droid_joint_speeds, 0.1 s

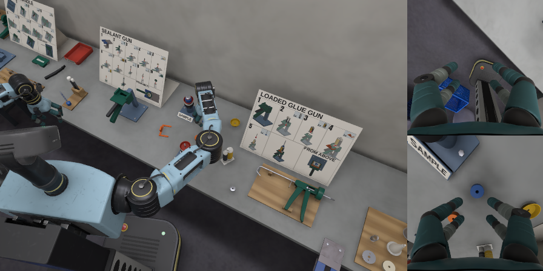R joints 77 41 -86 59 84 -81 81, 582 -330 61, -1 0 -100, 45 -89 -1, 41, tips 19 -29 131, 19 29 131, -19 29 131, -19 -29 131. L joints 124 74 -122 114 -81 87 -32, 422 328 191, 0 0 -100, 34 -94 0, 59, tips 19 37 131, 19 -38 131, -19 -37 131, -19 37 131. Torso joints 655. Base. Camera -160 -485 1180, 50 12 -86, 15 -99 -5

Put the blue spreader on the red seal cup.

[0.09, -0.07, -0.24, -0.16, 0.17, 0.06, 0.07, 0.63, 0.000, 0.000, 0.000, 0.000, 0.000, 0.000, 0.000, 0.000, 0.000, 0.000, 0.000, 0.000, 0.00, 0.00, 0.00, 0.00, 0.00, 0.00, 0.00, 0.48, 0.000, 0.000, 0.000, 0.000, 0.000, 0.000, 0.000, 0.000, 0.000, 0.000, 0.000, 0.000, -0.001, 0.000, 0.000, 0.00]
